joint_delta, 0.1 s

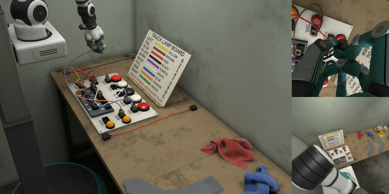R joints -29 25 139 -8 0 69, 415 197 206, 24 13 -96, 83 -55 13, 15, tips 0 -21 151, 25 -10 108, -3 -6 133, -6 17 144, 20 6 93. Torso joints 876. Base. Camera -132 -1307 894, 42 73 -54, 87 -49 1

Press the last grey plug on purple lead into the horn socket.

R584515431560690480486t500520490i500500501m500500500r506481489l499500501 B500500500
